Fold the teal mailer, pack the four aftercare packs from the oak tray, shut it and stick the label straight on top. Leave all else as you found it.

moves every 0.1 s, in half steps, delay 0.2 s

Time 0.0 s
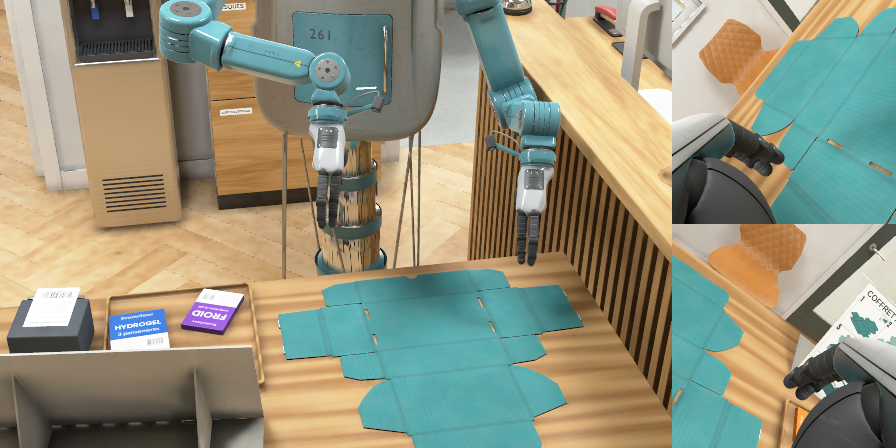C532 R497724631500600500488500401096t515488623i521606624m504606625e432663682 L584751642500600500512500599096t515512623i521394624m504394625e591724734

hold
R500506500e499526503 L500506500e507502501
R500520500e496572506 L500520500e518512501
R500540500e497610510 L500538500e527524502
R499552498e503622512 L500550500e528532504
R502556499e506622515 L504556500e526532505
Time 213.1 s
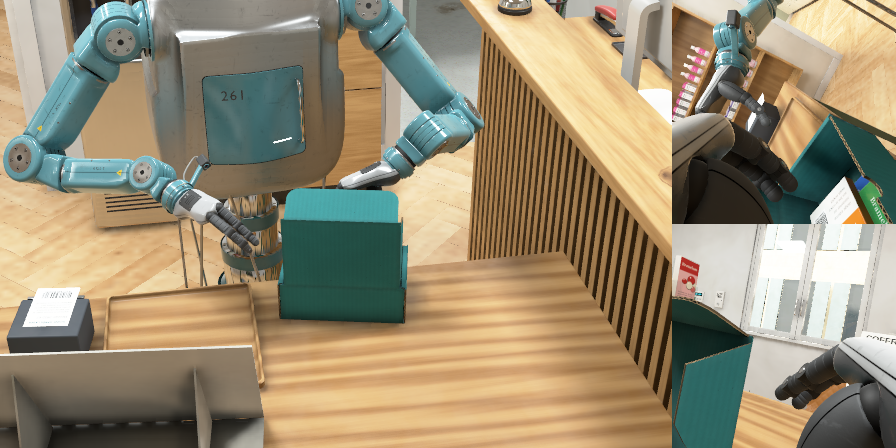C532 R457742629572566481519454413080t514499624i522593627m504595626e352732689 L505745648477592467596526506035t515478625i521430625m504426625e560730726

R495500472533520495500 L513458516514486533500m500505500
R495502472532522494500 L510460515515486533500t500496500i500505500m500505500
R495502472532522494500 L509458511515486533500t500495500i500505500m500505500
R495502472533522495500 L507458506515486533500t500495500i500505500m500505500
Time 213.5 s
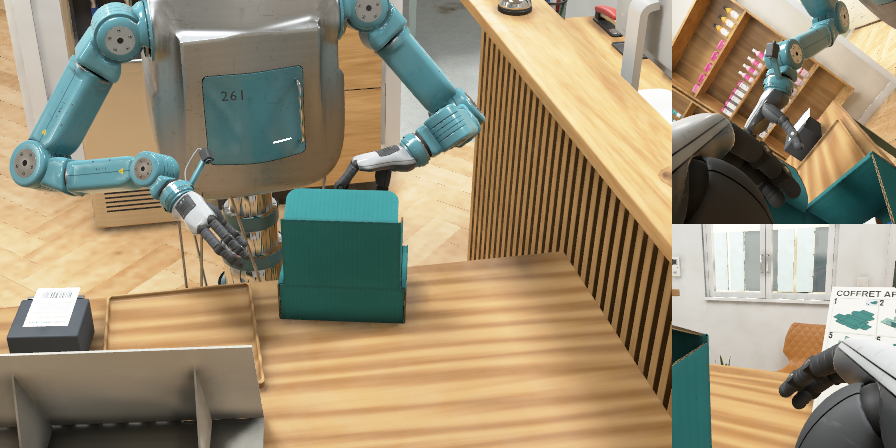C532 R456742623573567486504476403081t515499625i521594626m504595626e356734686 L507736652458587473586547520024t515473625i521435625m504432625e561730731

R495502472533520495500 L502458495514486533500t500495500i500506500m500505500
R497502471532520494500 L496460484514486533500t500495500i500505500m500505500
R497502471532522494500 L493464477514486533500t500495500i500506500m500505500
R501504471533522495500 L491468473515486533500t500495500i500506500m500505500
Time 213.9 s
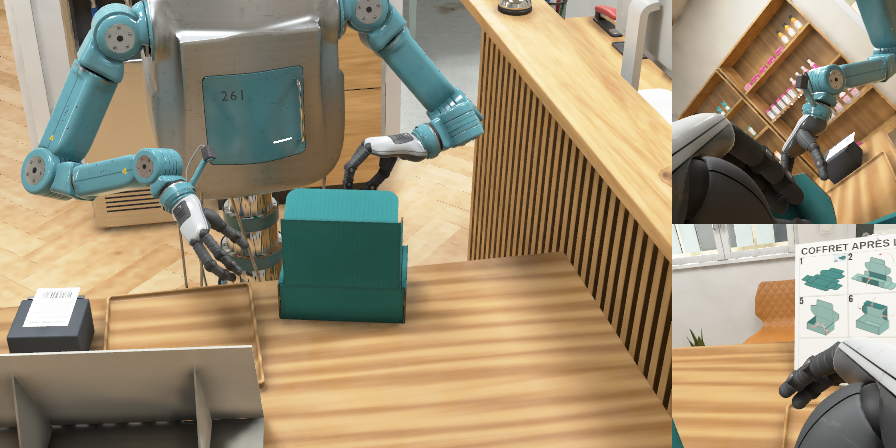C532 R455743617575566491488501401080t515499625i521594626m504595626e362736681 L507726652441577477570563534012t516467625i521442626m504438625e559731733

R507504474531520496500 L490470470515486533500t500495500i500506500m500505500
R513504478531520496500 L492470469513486532500t499495500m500505500
R516504481533522495500e548504470 L490470470513486532500t499495500m500505500
R520504485532522494500e549502472 L489472468514486533500t500496499i500502499
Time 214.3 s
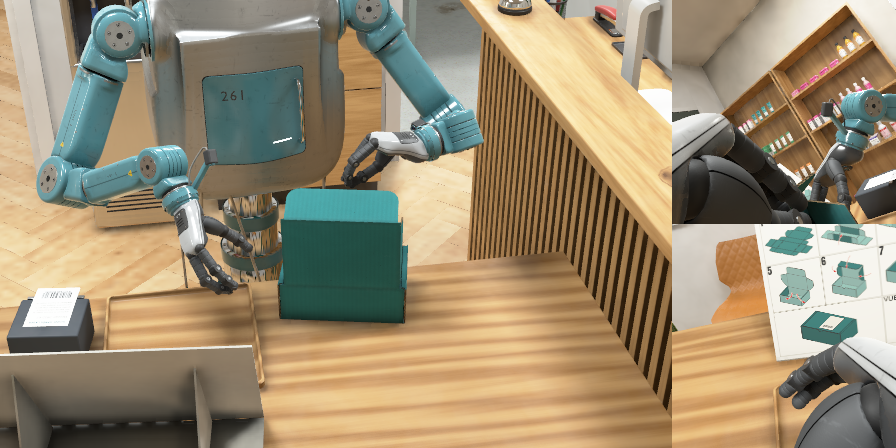C532 R456744612576565495473525407080t515499625i521594626m504595626e372738676 L504719646426564478549573548000t515461625i521448626m504444626e555734730

R524504490532520494500 L488476464514486533500t502485495i499510496m500504498
R526504494533520495500 L486484460513486532500t503474488i498517491m500507495
R526506496533520495500 L481498447511488521500t502483493i499512495m500504497
R531506496530520494500 L477506443507494512500t502493498i499506498m500501500
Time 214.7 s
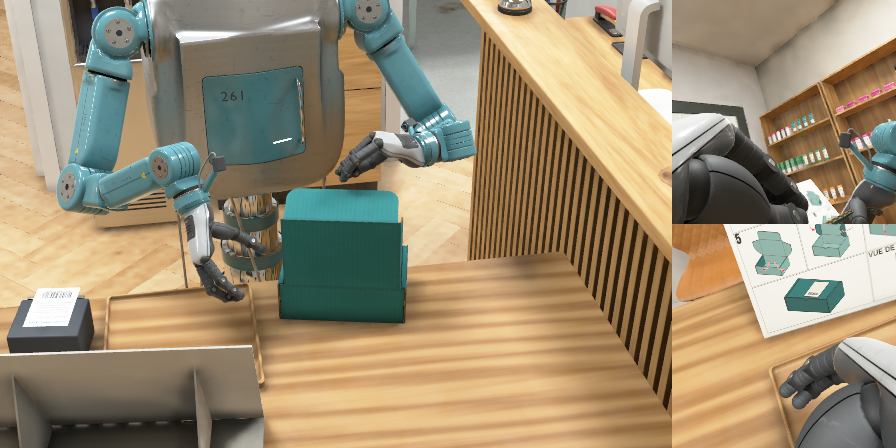C532 R461744610579562499461548421080t515499625i521594626m504595626e383738671 L501713638415547476525577559000t514456624i522450625m504449624e549738727

R542506496526518496500 L485506463502496506500t501500500i498501500m500498502
R548508496521514498500e547490479 L495502487m500499501
R532504500e523490482 Li500503499
R511500500502502499500e504496494 L501500502t501498499
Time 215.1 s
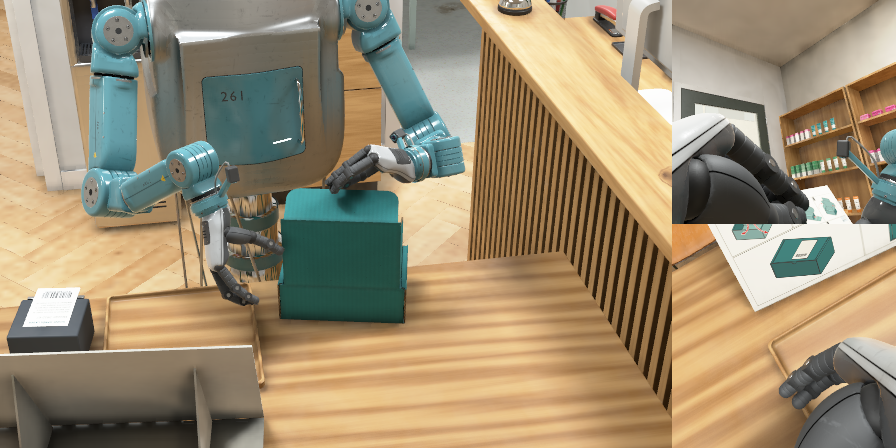C532 R470746609581559501454563438080t515499625i521594626m504595626e394737667 L498714630413542475519576562000t514457624i521448626m504448625e545739722

hold
hold
hold
hold
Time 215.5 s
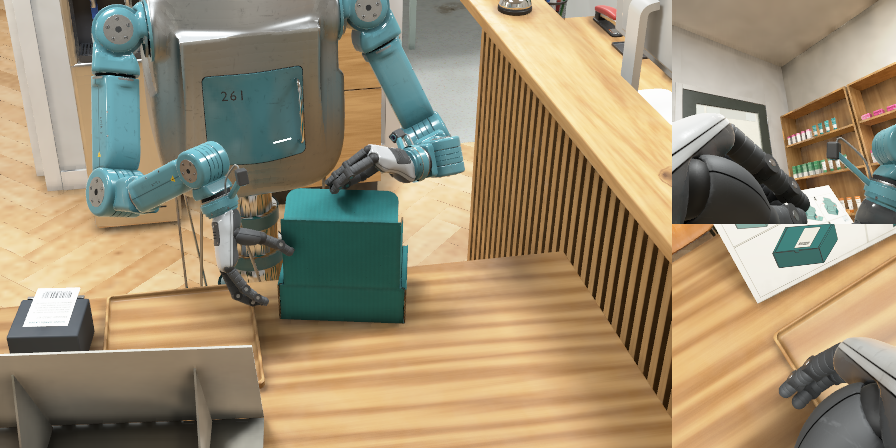C532 R471746609581559500454564439080t515499625i521594626m504595626e395737666 L498714630413543474519576562000t514458624i522449626m504448625e545739722

L502500499
hold
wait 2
L500514504
R501502502 L498526512
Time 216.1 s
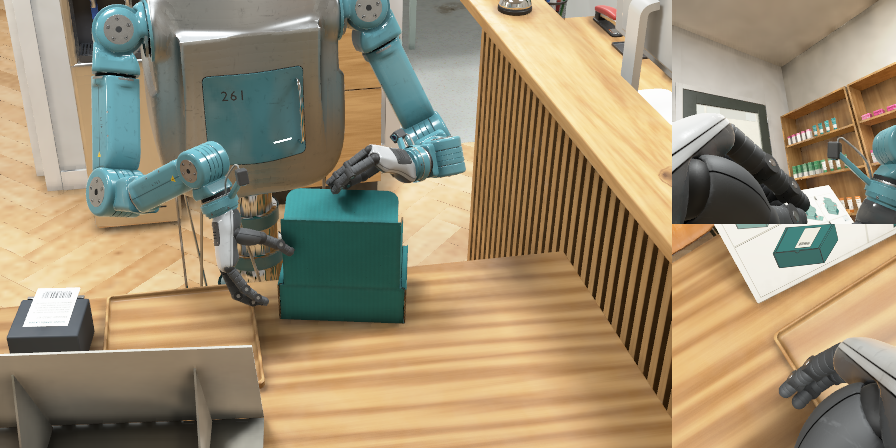C532 R471746609581559500454564439080t515499625i521594626m504595626e395737666 L498714630413543474519576562000t514458624i522449626m504448625e545739722

R511504511e496496495 L500528522501498502500
R524506521e496494491 L501522528
R529508518e503496492 L502520532500496500500
R531508513e507494491 L502522532
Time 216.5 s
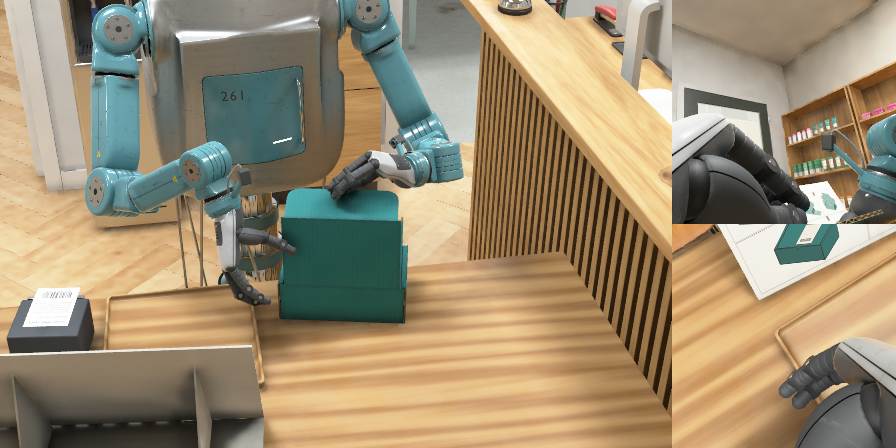C532 R473746611581559500454564438080t515499625i521594626m504595626e394736665 L498719634413542473518576563000t514458624i522449626m504448625e544741727

R532508511e507490486 L503524529501498502500
R533508512e511492489 L501524530501498502500
R533510512e513492490 L501524528501496502500
R535510512e512490487 L502524527500496500500t500498499
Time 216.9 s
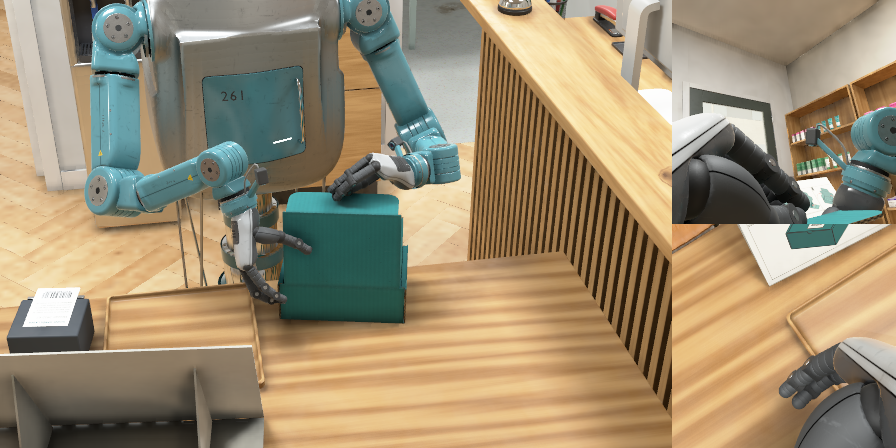C532 R480748614581559500454564439080t515499625i521594626m504595626e396735663 L499724640414541471516576563000t514457624i522449626m504448625e542742736

R537510511e518492491 L502524525500496500500
R538510513 L502524525501496502500t501495498i499507497
R539510517 L502524525m500502499
R538510519500498500500 L502526525500498500500t501494498i499504498
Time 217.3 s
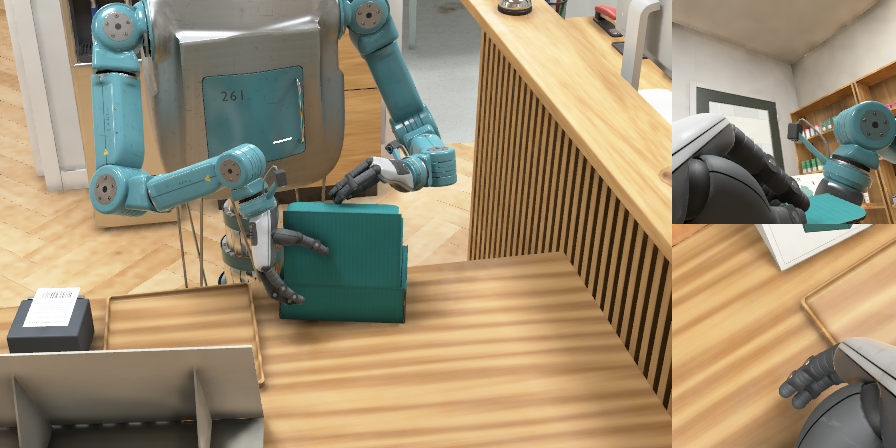C532 R488750616581559500454564439080t516499625i521594626m504595626e400733661 L499728646414541468513576564000t514458623i522450626m504447625e539743744

R529508518 L501528523497498499500t502493498i498505498
R515504516500500500500 L500528522t502492498m500502499
R506502510t497499499 L500518511t503491498i499507498m500503499
Lt503490497i499508497
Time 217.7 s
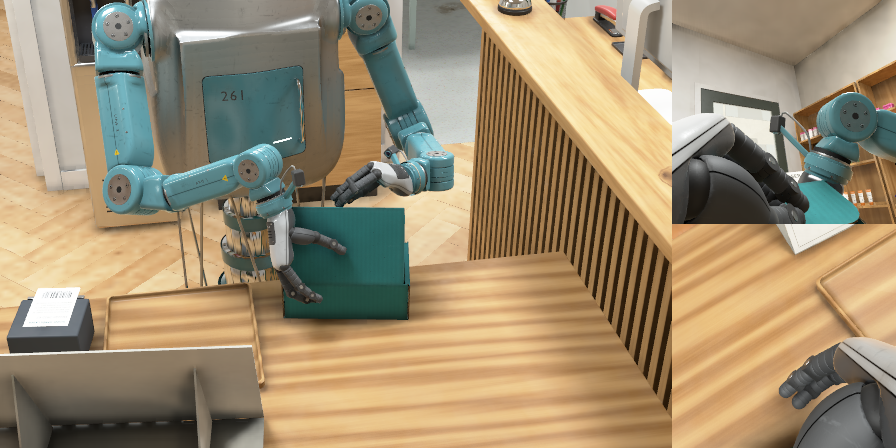C532 R494752620581559501454564439079t517500625i521594626m504595626e405734663 L500734651415541467512577563000t513457623i521449625m504447625e536744750

L500502500t502498500i500504499m500501500
R501502502t496498499 Lt502499499i500503499m500500499
L499498498i500502499m500500499
R498500496 L502488488t501498499
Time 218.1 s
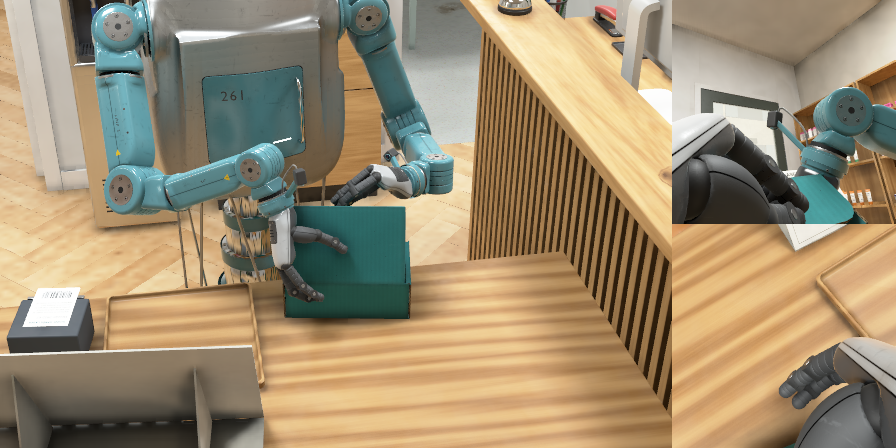C532 R494752620581558501454565439079t517500624i521594626m504595626e405734663 L500735652415541467512577563000t514457624i522449626m504448625e536744750

R496496491t496498500 L502476480
Rt496498500 L504468477m500500501
R498500496 L502468478t502497499
L501466487
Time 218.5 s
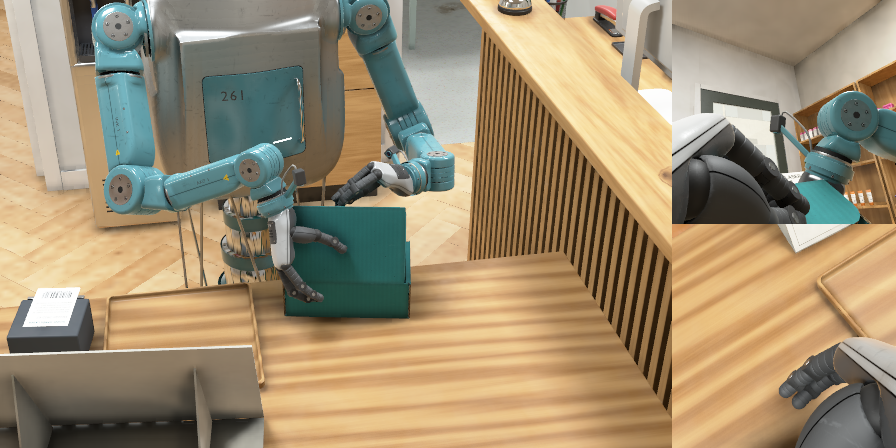C532 R494751619581558501454565439080t515499624i521594626m504595626e405734662 L500731648415541467512577563000t513459624i521451625m504448624e538744747

L504462494i501497501
L526456494507506497500t501505500i501491502m500493501
L550456490513514495500t501518501i502478503m500483501
R500500500t498500500 L568472487517518493500t501525501i501471501m500480500
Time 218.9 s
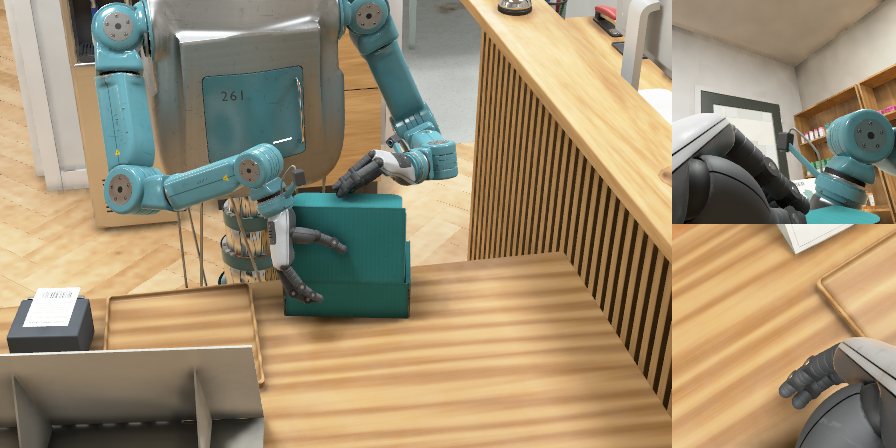C532 R494751619581559501454564439081t514498624i521594626m504595626e405734662 L502722646415542469514575564000t513459624i522450626m504447625e544742742

Rt499500500 L578490485517518495500t500523500i500476500m500480500
L583498486517516495500t500516499i499485497m500487500
L582502484517516493500t500510499i499494498
Rt500500501 L580506480519518492500t500506499
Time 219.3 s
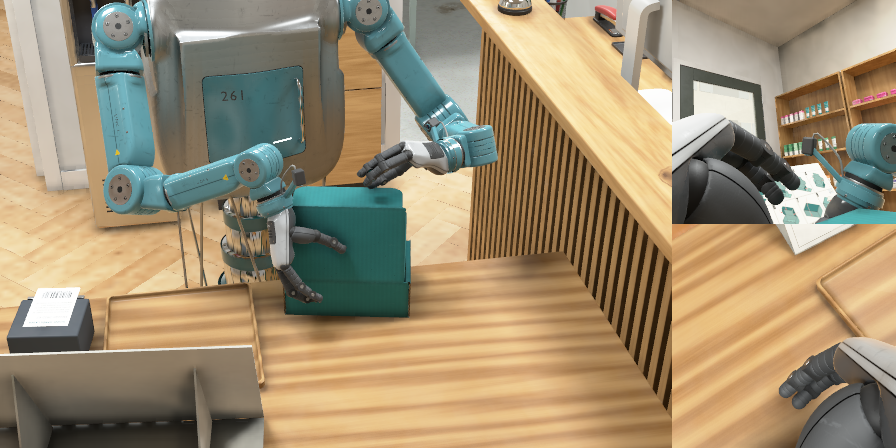C532 R494751619581559501454564439081t514498624i521594626m504595626e405734662 L518719644414549486526566571046t515484624i522422627m504423626e557733733

L578514475519518492500
Rt500501500 L568526466517516493500t500499500
Rt500501500 L554538457515514494500t500497501
Rt501501500 L534550452509508496500t500496501
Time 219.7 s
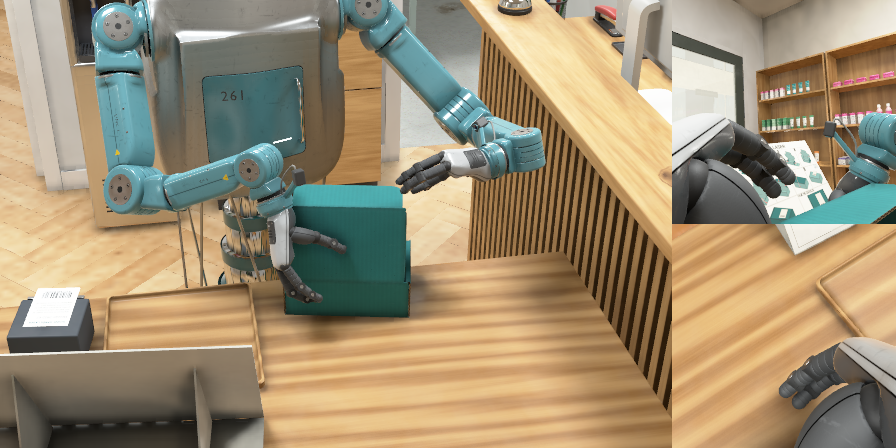C532 R494751619581559501454564439080t514499625i521594626m504595626e405734662 L535722639415553504538555574054t515490623i522420626m504421626e564724719

Rt501500500 L514556455
L479552474
L448538493
L448524506
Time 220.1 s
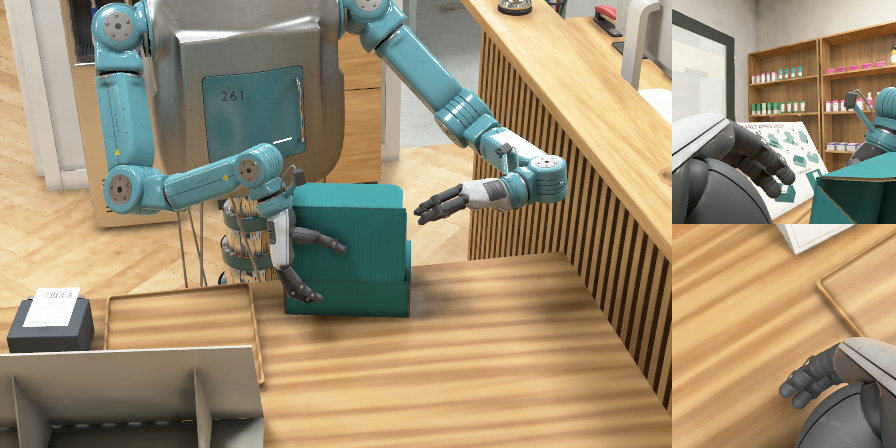C532 R494751619581559501454564439080t515500625i521594626m504595626e405734662 L537733631416554509542552575050t515486624i522420626m504421626e560721706

L468510511
L480506515
L485506517
L492502512
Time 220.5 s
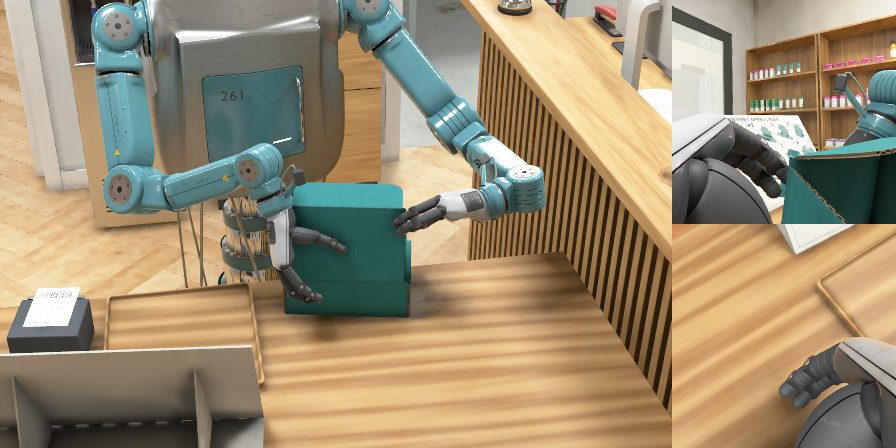C532 R494751619581559501454564439080t515499625i521594626m504595626e405734662 L529736633417555509542551575050t515486624i522420626m504421626e558726711

hold
Li500501499
hold
R496500500 Li499502499
R469498498
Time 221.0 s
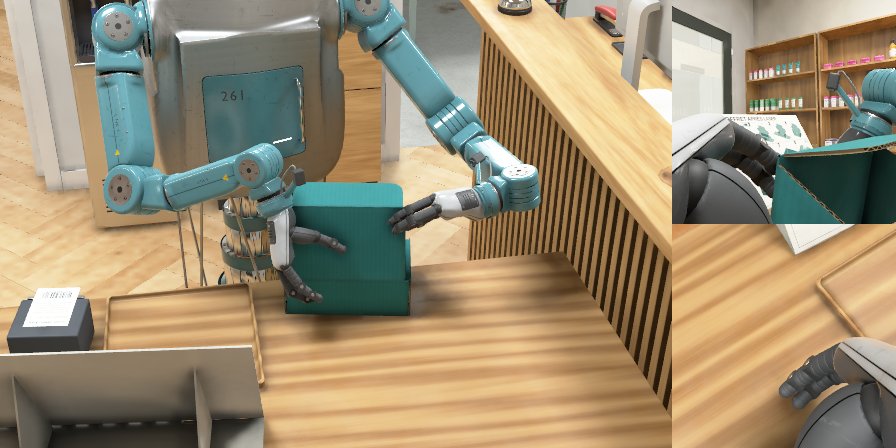C532 R494751619581559501454564439080t515499625i521594626m504595626e405734662 L528737634417554509542551575050t515486624i521420625m504421626e558727713

R439498494500498500500 Lt501500500
R424498494e430506503
R422500499e426504504
R424498503500498500500e427502510 Li501501501
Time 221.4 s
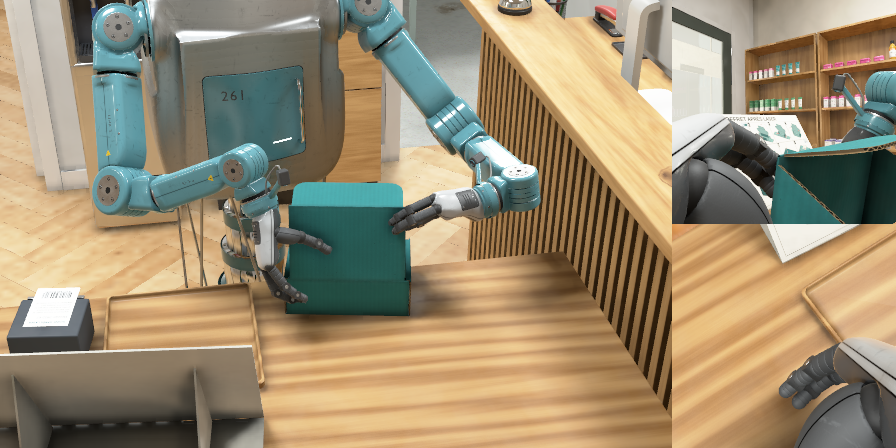C532 R483751618581559501455564438080t515499625i521594626m504595626e395735663 L528737634417554509542551575050t515486624i520421625m504421626e558727713

R422498506
R425498511
R433498521500498500500
R459496543
